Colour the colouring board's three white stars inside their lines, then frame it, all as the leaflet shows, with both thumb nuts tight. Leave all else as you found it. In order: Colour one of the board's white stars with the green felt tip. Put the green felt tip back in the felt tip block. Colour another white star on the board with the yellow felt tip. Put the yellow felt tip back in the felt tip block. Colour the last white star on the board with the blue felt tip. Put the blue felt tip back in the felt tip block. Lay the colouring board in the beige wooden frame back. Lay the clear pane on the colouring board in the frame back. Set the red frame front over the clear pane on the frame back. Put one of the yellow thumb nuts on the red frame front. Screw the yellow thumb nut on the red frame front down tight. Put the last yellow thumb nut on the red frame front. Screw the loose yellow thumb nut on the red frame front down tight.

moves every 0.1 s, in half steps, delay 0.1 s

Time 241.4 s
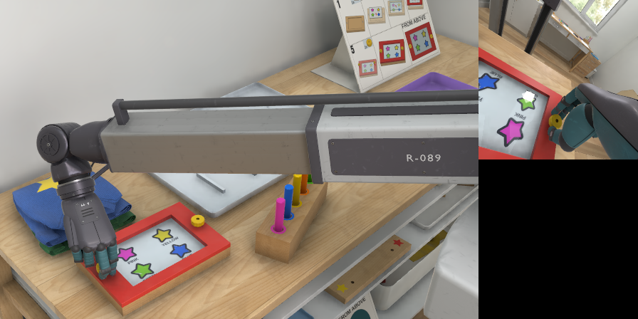C534 R447699452500600500547500411020t514529622i523562623m506563623r492528564l483531556e454643469

R502496501500588500500
R502498501500606500500
R502498501499612502500
R500496500501612503500
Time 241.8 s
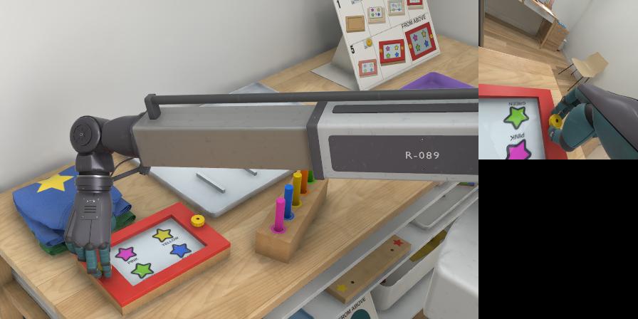C534 R447698452501600500487501401019t513529622i523563623m506564623r492528564l483531556e469642473

R500496500502612501500
R500496500502612501500
R498496499502612501500
R497496501502610501500t504512496
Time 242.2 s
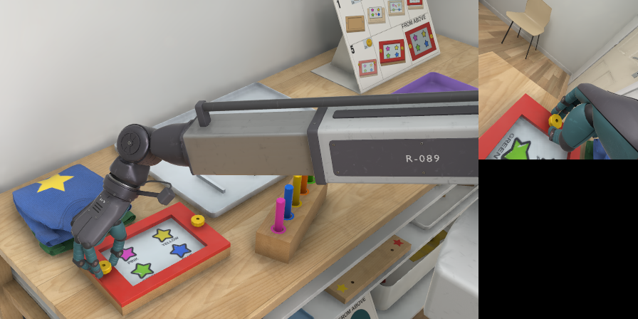C534 R446698452502600500418501443020t513529622i523563623m506564623r492528564l483531556e489641464

R499496502502602501500
R500496504504594502500
R500496504504592502500
R501496503504592502500
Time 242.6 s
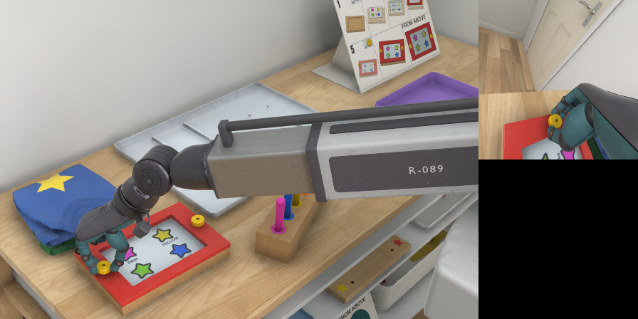C534 R446698453502600500401502515020t515529622i524563623m506563623r492528564l483531556e497640448

R501496503504594502500t500512497
R504498502502602501500
R504498502503610499500
R502498501503612499500
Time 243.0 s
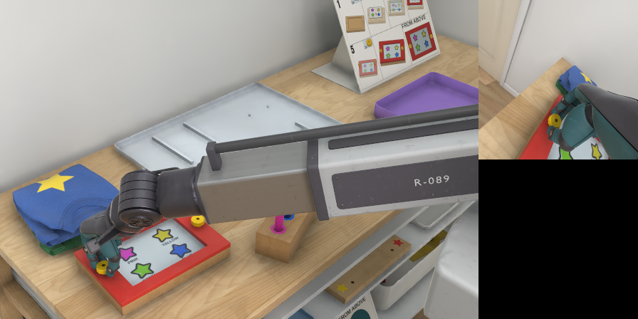C534 R446698453500600499435501576020t515529622i524563623m506563623r492528564l483531556e491641433

R500498500503612499500
R501498498503612499500
R500498500501612498500
R500496500499612497500
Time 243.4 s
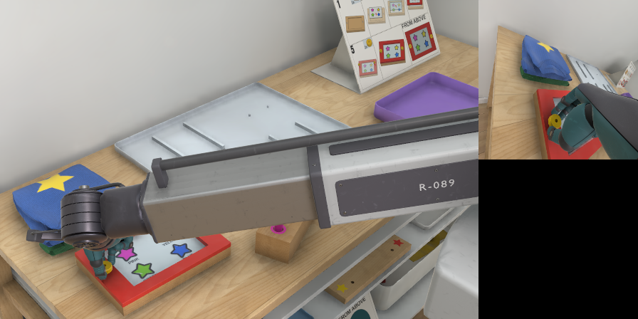C534 R447698453499600500514500599020t514529622i524563623m506563623r492528564l483531556e471642425

R499496502499608497500
R499498502498598499500
R499500502498580499500
R501500503498546499500
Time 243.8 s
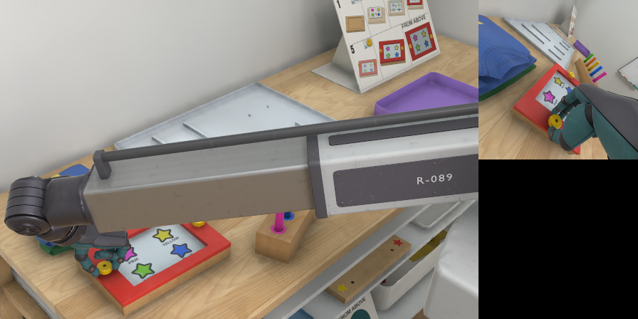C534 R447698453500600501580500559020t514529622i524563623m506563623r492528564l483531556e451642432

R499498502498516499500
hold
hold
Rt503509497i499494499m500495498
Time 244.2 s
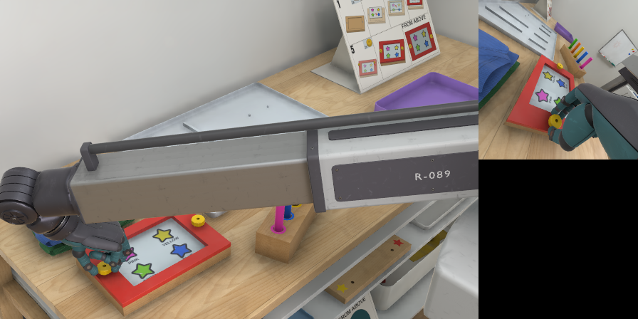C534 R447698453500600500591499541019t513529622i524563623m506564623r492528564l483531556e447643436

Rt501503499i500498499m500498499r500500499
R502498501500498500500t500499500i500500499m500501500r500500501l501500500
R501498503500492500500i500501500r499500500l499500500
R499492502498470499500t500499500i500502500m500501500r500500499l499500500
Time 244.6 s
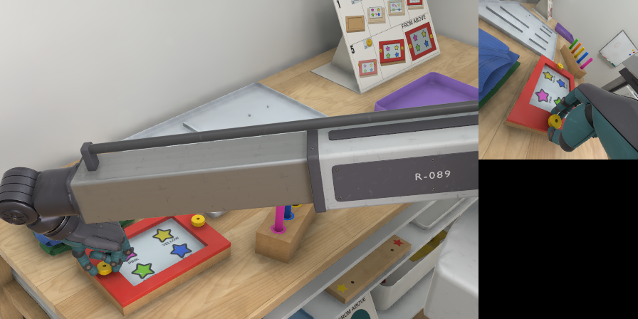C534 R447698453500600500590499543022t514527622i524564623m506565623r492528565l484531556e447643436

R500486500497442501500m500501500r500500499l500500501
R502490501499418502500t500497500i500503500m500503500l501500500
R502498501499402502500t500494500i500507500m500508500r500500503l500500502
R502500501500396500500t501495500m500507500r500499505l500500508
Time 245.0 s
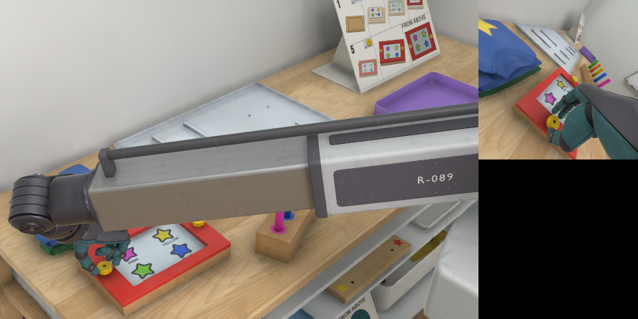C534 R446697453500600499561500580027t513526622i524567623m506568623r492528565l483531556e454641430

R502500501500394500500r499502508l500500506
R501500503499394502500r499501506l500501509
R501500503499394502500t501500500l500501505
R500500504499396502500r500501503l500501505
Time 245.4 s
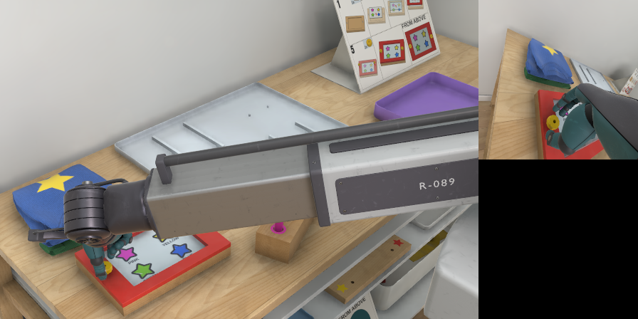C534 R446696452502600500485501599037t514522622i524572623m506573623r492529573l482531565e475640425

R500500504498394504500r500501503l500501504
R498500504496396503500l500501502
R498500504496400503500r500501502l500501502
R499498502498402504500l500501502
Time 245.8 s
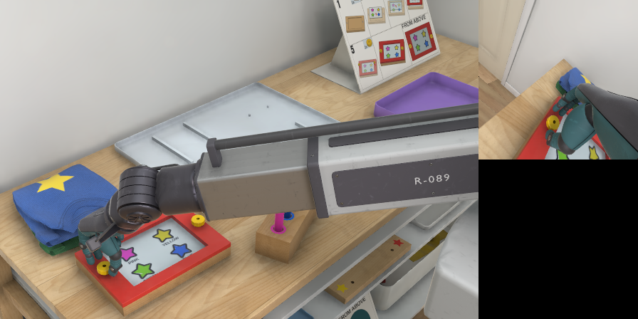C534 R446696452502600500420502560037t515522622i524572623m506573623r491530577l482532568e492639435

R500498500498406504500
R500498500496406503500
R502500501496404500500l500500501
R501498503496402503500
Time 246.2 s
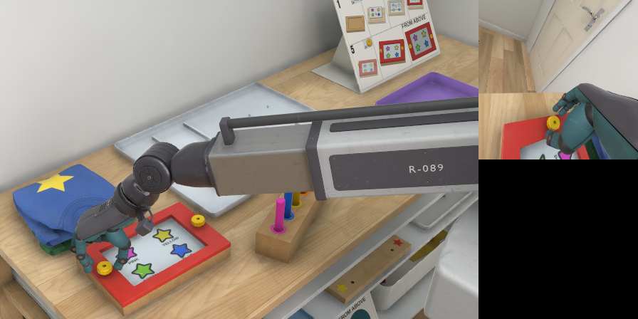C534 R446696452501600501400501494037t515522622i524572623m506573623r492531578l482532570e497639450

R503498504496398503500
R503500504496394500500
R500500504496394500500
R500498504496394500500
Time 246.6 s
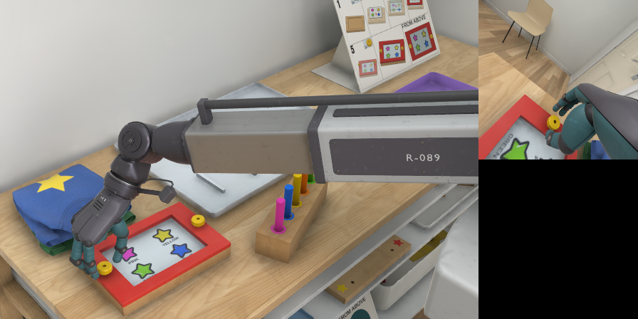C534 R447697452500600502432501426037t515522622i524572623m506574623r492531578l482532570e488640466

R500498504496394498500
R500502504496400498500
R501508503496412498500
R502508501496436498500
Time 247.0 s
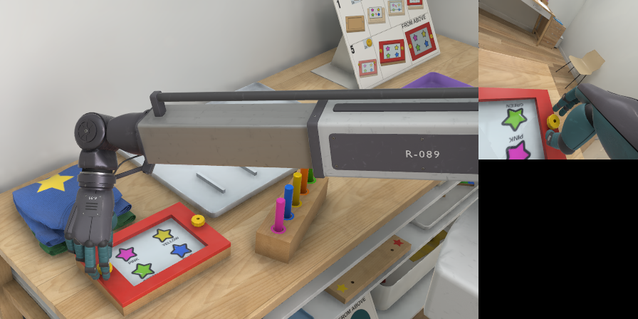C534 R447697453499600501501501400037t515522622i524572623m506574623r492531578l482532570e468641473

R501504503499468497500
hold
hold
hold
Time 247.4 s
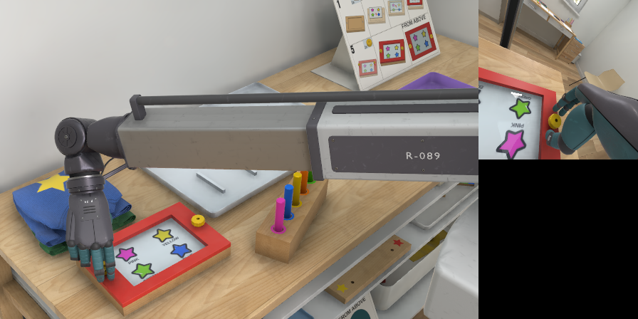C534 R447698453500600500523500403037t515522622i524572623m506574623r492531578l482532570e460642472

Rt500504500i500496500m501496500
R501500503t500507500i500494500m501492500
Rt500510500i500494500
Rt500505500i500494500m500494500
R501500503500502500500t500504500i500494500m500498500
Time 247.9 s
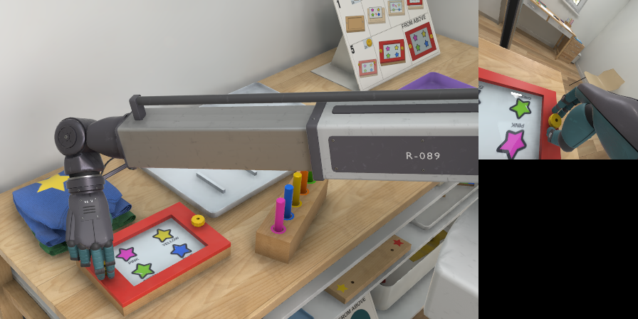C534 R447698453500600500522500403024t515528622i524567623m507567623r492531578l482532570e460642472

R501500503500508500500t500503498i499498499m499496498r500500499
R501500503500530500500t501508497i499497499m499494497r500499497l501499498
R501498503500558500500t501510496i499496499m499493497r500499496l502499496
R501498503500582500500t501508498m500494498r500499496
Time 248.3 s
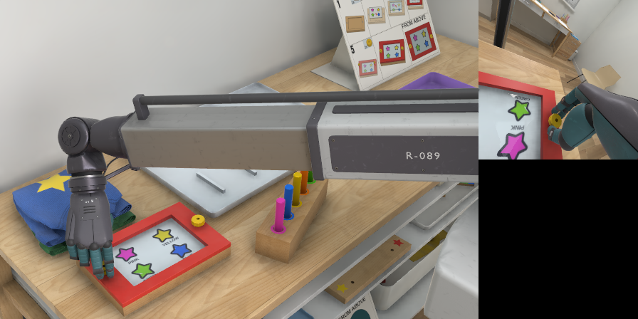C534 R447698453501600500512500401021t515529622i524565623m506566623r492531578l482532570e462642473

R499498502502598501500t501508498i499495499r500499496l502499496
R499498502502604501500t501509497i499494499m500493498r500499496l501499496
R499498502501606503500t500510497r500499496l501499496
R499498502501606503500r500499496l501499496
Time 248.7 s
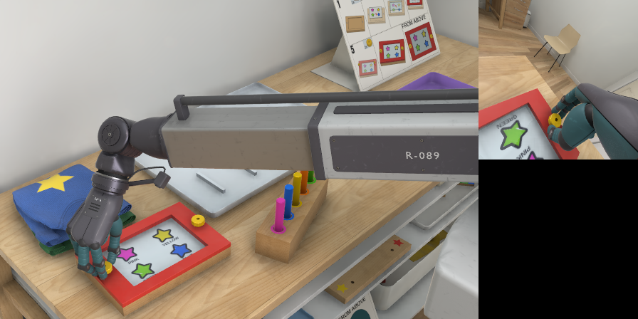C534 R447698453502600500447501415021t516530622i524565623m506566623r492530573l483531564e480641471

R499498502502604501500t500511497r500499496l501500497
R497498501502602501500r500499496
R498498504502598501500r500499496l500501498
R499498506502596501500
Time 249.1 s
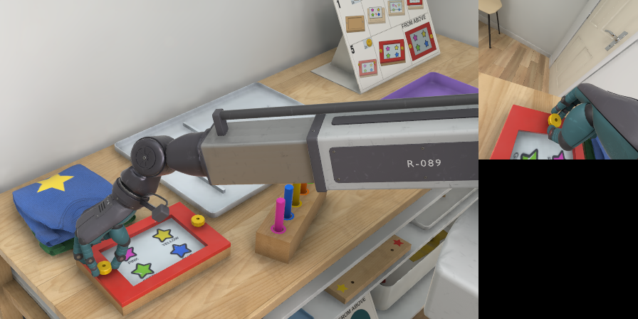C534 R447698453501600500402501478020t516530622i524565623m506565623r492528569l484530560e495641457

R499498506503592499500m500495498r500500496l500501498
R502498505503594499500
R503498504504598500500
R503498504504602500500
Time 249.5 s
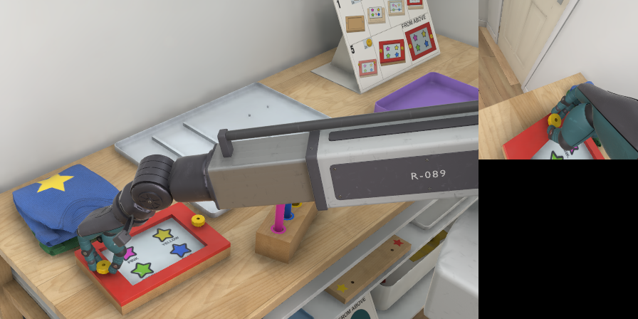C534 R446698453501600499411501546020t516530622i524565623m506565623r492528565l483531557e496640441

R504498502502604501500t499510497m500494498r500501498
R504500502502606501500
R502500501503606499500
R502498501501604498500
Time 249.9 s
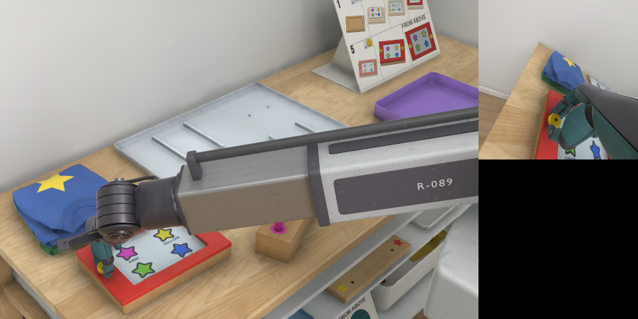C534 R447698453500600499469501595020t516530622i524565623m507565623r492529564l483531557e483641428

R502498501501606498500
R502498501501606498500
R501498503501606498500
R501500503499598497500
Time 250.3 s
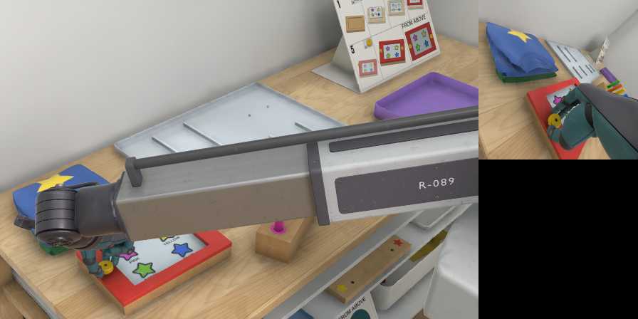C534 R447698453499600500546500589020t515530622i524565623m507565623r492529564l483531557e462642426

R501500503499586497500
R502500501498562499500
R502500501498530499500
R502500501498508499500
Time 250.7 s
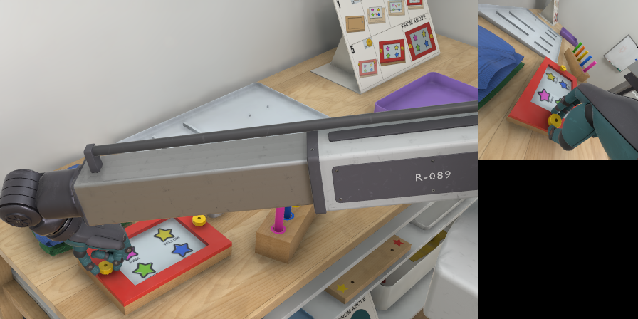C534 R447698453500600501590500545020t515530622i524565623m507565623r492529564l483531557e448642436

hold
hold
Rt500506498i499497499m500497499
Rt500501500i500499500m500499500r500500499
R502500501500496500500t500499500i500501500m500501500r500500501
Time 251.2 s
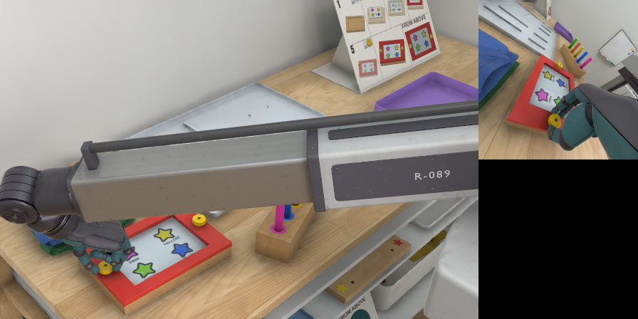C534 R447698453500600500591500541021t515529622i524565623m507565623r492529564l483531557e447642437

R502498501500490500500r499500500
R501492503500468500500t500499500i500501500m500501500r500500499
R501488503499442502500i500501500m500502500r500500499
R502492501497420501500t500496500i500505500m500505500
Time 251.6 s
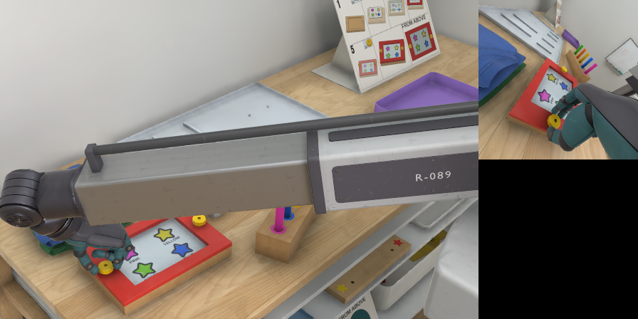C534 R447697453501600500583499556024t515528622i524566623m507567623r492529565l483531557e449642434

R502496501500404500500t500494500i500507500m500506500r499501506l500500506
R501500503500396500500l499500505
R501500503499394502500l499501509
R501500503499394502500r500501503l500500504
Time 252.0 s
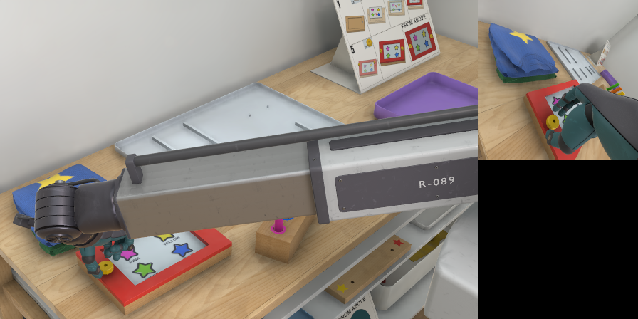C534 R447697453501600499525500597036t515522622i524573623m507573623r492529570l482531561e464640426

R501500503499394502500r500501503l500501503
R500500504499394502500r500501503l500501502
R497498505499394502500r500501503l500501502
R497498505498396504500r500501503l500501503
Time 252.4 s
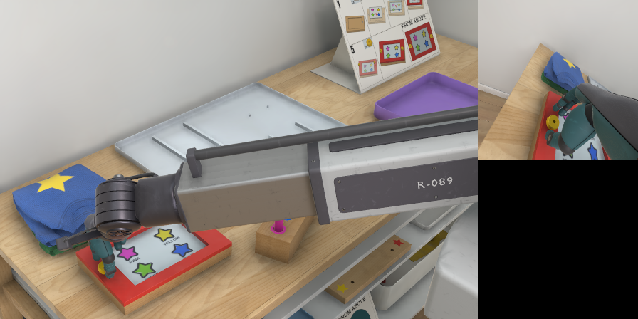C534 R447697453502600500449501586037t515522622i524573623m507573623r492531574l482532566e485640429

R498498504496398503500r500500503l500500504
R499498502496402503500l500500504
R497498501496406503500l500500502
R500498500498406504500l500500501
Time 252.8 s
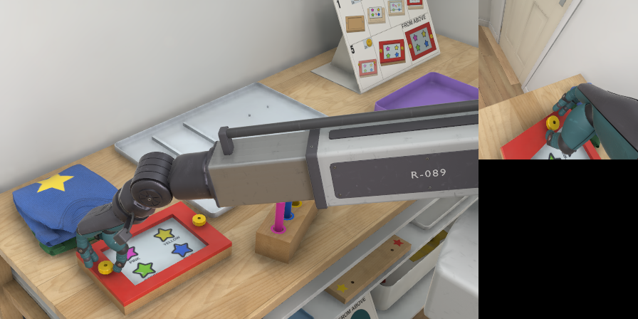C534 R447696453502600500404502529037t515522622i524573623m507573623r492531578l482532570e496639443

R500498500496404503500
R501498503496402503500
R500500504496398503500
R500500504497394501500
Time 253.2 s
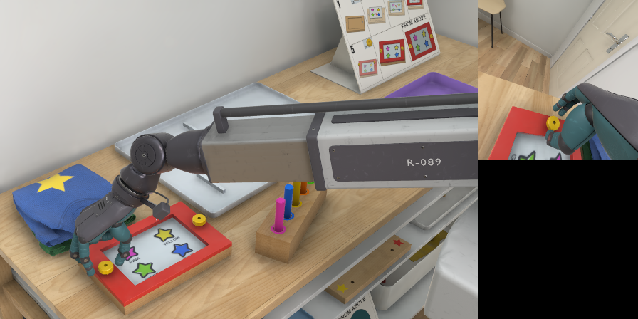C534 R447696453501600501409501458037t515522622i524573623m507573623r492531578l482532570e494639459

R500498504496394500500
R501498503496394500500
R500498504496396500500
R500500504496400498500
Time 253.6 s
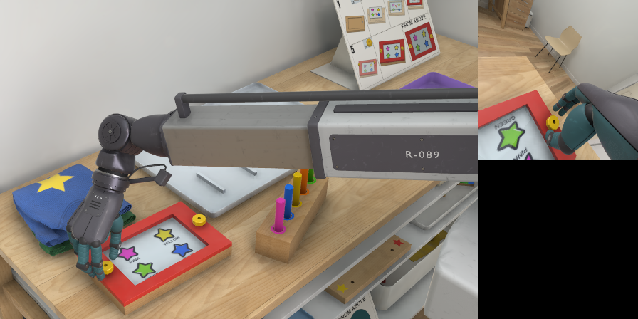C534 R447697453500600501466501406037t515522622i524573623m507573623r492531578l482532570e478640471

R501506503498412499500
R501510503498436499500
R501506503499468497500
hold
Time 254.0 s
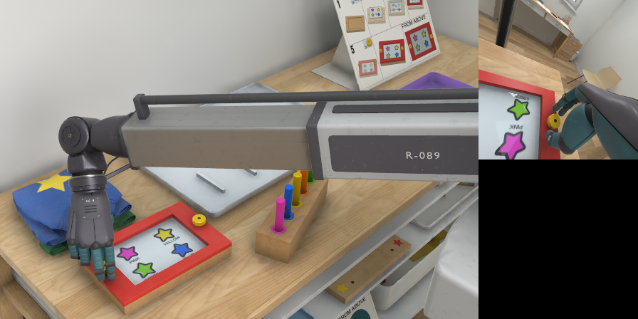C534 R447698453500600500522500402037t515522622i524573623m507573623r492531578l482532570e461642473

hold
R503500504t500502500i499497500m500497500
R505500507500502500500t500506500i499493500m500494500
Rt500509500i500493500m500494500
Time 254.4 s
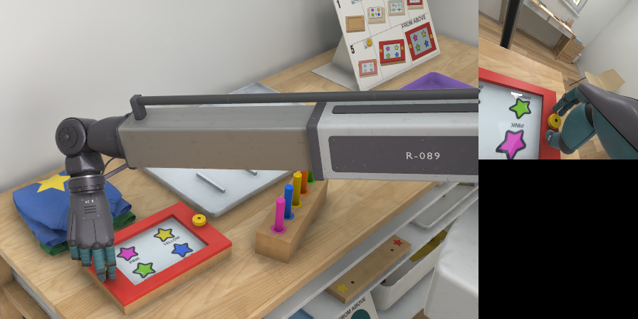C534 R447698453500600500523500403034t515523622i524572623m507571623r492531578l482532570e460642473

Rt500505500i500493500m500494500
R501500503500502500500t500505499i500494499m500499499
R501500503500506500500t500501500i500498500m499497499
R501500503500530500500t501505498i499496499m499495498r500500498l501500499
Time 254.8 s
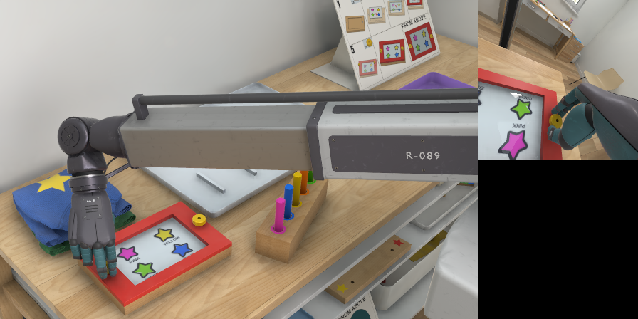C534 R448698453501600500521500402022t515530622i524565623m507568623r492531578l482532570e461642473

R498498504500560500500t501508497i499495499m499493498r500499496l502499496
R499498502500584500500i499494499r500499496
R499498502502598501500t501508498i499494499m500492498r500499496l502499496
R501498503502604501500t501510497r500499496l501499496
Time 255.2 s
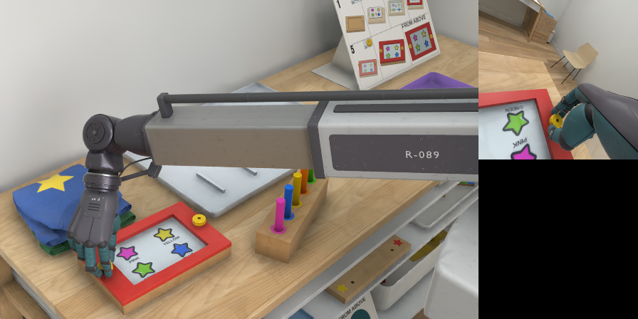C534 R447698453501600500473501404020t515531621i524564623m506567623r492530575l483531566e471642474

R501498503501606503500i499493499r500499496l501499496
R499498502501608503500m500492497r500499496l501499496
R498498504502606501500r500499496l501500497
R498498504502602501500r500499496l501500498
